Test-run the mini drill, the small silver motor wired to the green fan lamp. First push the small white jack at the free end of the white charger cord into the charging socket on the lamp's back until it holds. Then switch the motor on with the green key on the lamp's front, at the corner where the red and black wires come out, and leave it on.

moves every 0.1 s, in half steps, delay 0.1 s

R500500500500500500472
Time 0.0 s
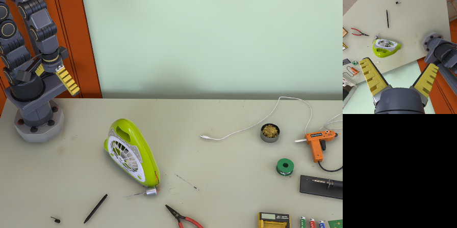C551 R427732465501600492422506562088e395670505

R510504503498496500500
R523510509494488499500
R538518515492478499500
R554526519488470496500e518510504
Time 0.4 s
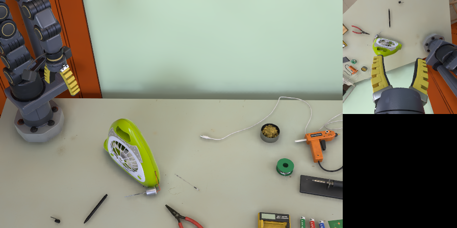C551 R432734467502599488417508554062e398671506

R562530522486466496500e520510501
R564528522486466496500e520512499
R564528522486466498500e526512499
R564528522486464496500e529512498
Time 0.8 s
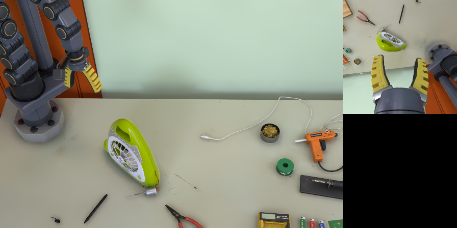C551 R446740472508598480406514530061e403673506

R561530524486464496500e529514498
R563528524486466496500e531514496
R564528522486466496500e536516499
R564528522486466496500e541516507
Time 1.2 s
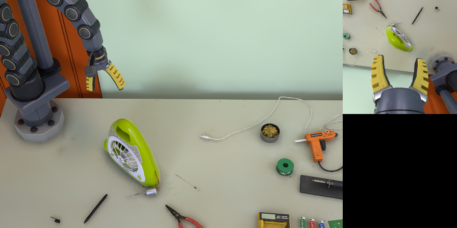C551 R458746476516595474402518507061e408675506

R562530522484466496500
R564528522484466496500
R564528522486466496500
R562530522488466496500
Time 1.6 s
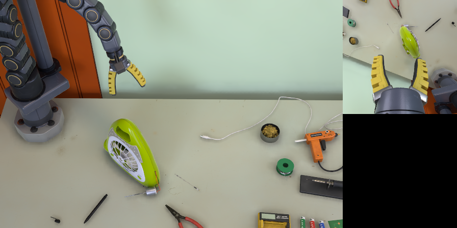C551 R472752481525592468404519479061e418679509

R562534522486466496500
R560540522486466496500
R558548520486468496500
R556554519488468496500
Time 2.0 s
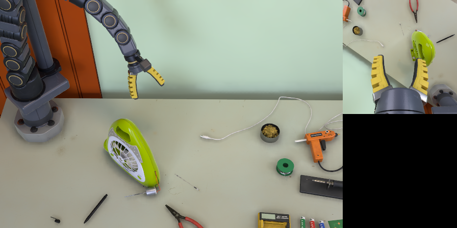C551 R485761486535588467413517454061e429685512

R554560519488468496500
R552566517488470496500
R550572517488472496500
R548580516488472498500
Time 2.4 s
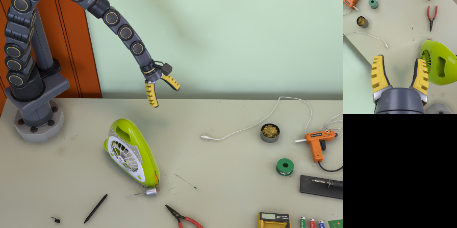C551 R498776491545584469428513432061e444698517

R547584514488472496500
R547590512488472496500
R547596512488474496500
R547594510488474496500
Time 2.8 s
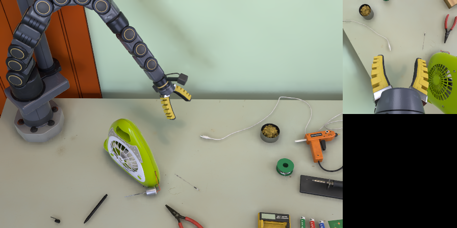C551 R507793494552581471442508419061e454711522

R543594510488474496500
R543594510490474497500
R537580509492478497500
R523556507494486497500
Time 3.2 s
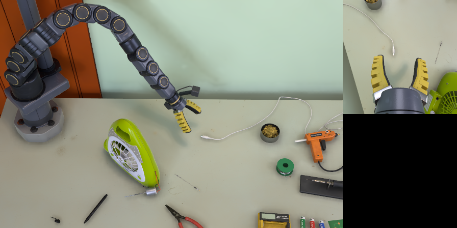C551 R518815498559577477461502408061e462738524

R514538502494492499500
R508526501498494500500
R506512501
R500504498
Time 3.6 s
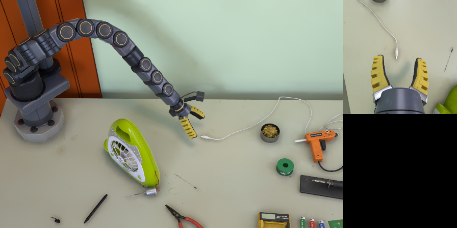C551 R520821499560577479466501406061e461744522

hold
hold
R500500498498500500500
hold
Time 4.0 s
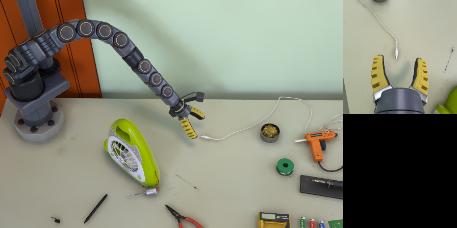C551 R520821499560577479466500406061e461744521

hold
hold
R508496499501500506462
R508500501504500513500
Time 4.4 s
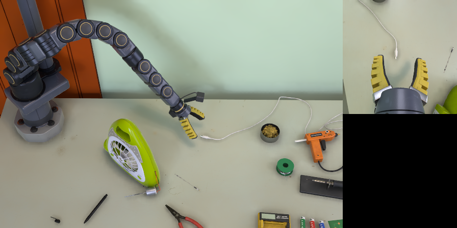C551 R520821498560577478466500406061e461744521

R505506505508500517500
R505510507508498519500
R509508505506498517500
R511506506506498517500
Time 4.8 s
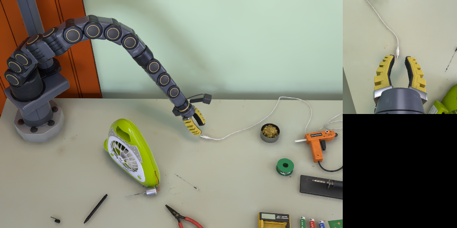C551 R522822498549586483467500406025e472738514

R510508503507500521500
R510510503509500523500
R512512502509498527500
R516510502508498529500
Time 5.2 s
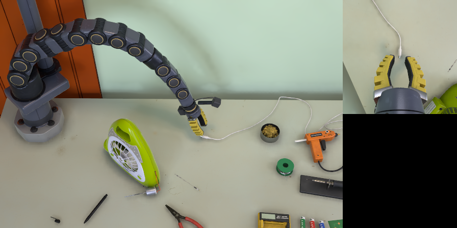C551 R525824498533594488467500406025e477739508

R514512502510498530500e529532492
R516510502510498530500
R512516502511498528500
R512516500509500525500
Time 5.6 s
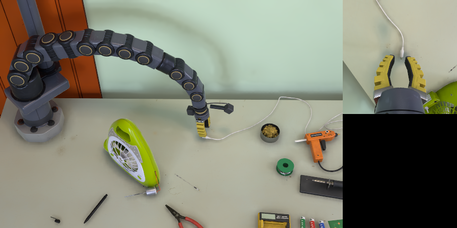C551 R527826498514599495468499405025e482745507

R508520499507500523500
R506522501508498519500e514570486
R500520502506498515500e506564487
hold
